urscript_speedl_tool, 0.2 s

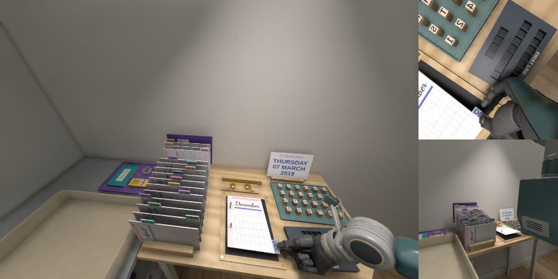R 235 530 186, -80 55 22, 57 82 0, 14, tips 15 32 124, 24 61 125, 6 61 125, -10 41 60, -22 40 54. Base. Camera 581, 0 55 84, 100 0 0

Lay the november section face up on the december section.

speedl(in_tool([0.024, -0.056, -0.043, -0.03, -0.13, -0.15]), a=5)
rq_move(217)
set_thumb([0.000, 0.000, 0.000])
set_index([0.000, 0.000, 0.000])
set_middle([0.000, 0.000, 0.000])
set_ring([0.000, -0.011, 0.009])
set_little([0.003, -0.005, 0.021])
set_base([0.000, 0.000, 0.00])
